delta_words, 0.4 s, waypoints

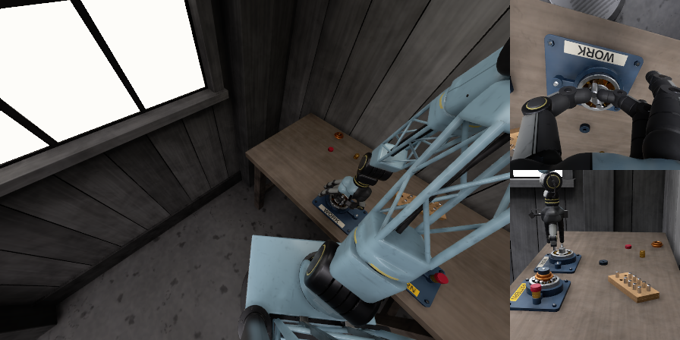R 413 742 349, 1 100 0, -76 0 65, 7, tips 0 -18 157, 30 95 176, 0 13 159, -30 95 176. Base. Camera 1689, 0 81 58, 100 0 0

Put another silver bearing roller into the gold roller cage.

R right 1 down 17 close 7t500505497i500500500m500491495r500500500 B500500500
